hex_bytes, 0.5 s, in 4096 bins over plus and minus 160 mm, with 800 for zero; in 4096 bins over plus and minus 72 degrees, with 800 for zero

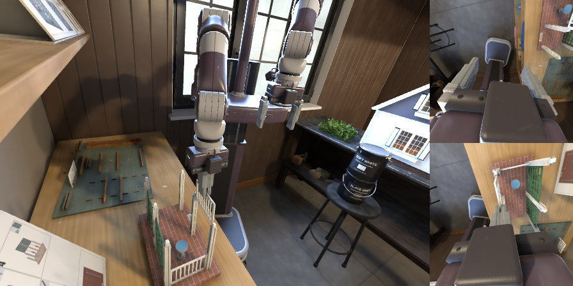R 11 346 396, 3 100 -5, -88 0 -47, 2. L 216 205 568, 0 100 0, -99 0 -14, 94. Base. Camera 1448, 5 46 89, 99 -11 0

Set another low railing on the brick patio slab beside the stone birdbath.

7FB7FF850800800800FF3800800800800800800000800800800
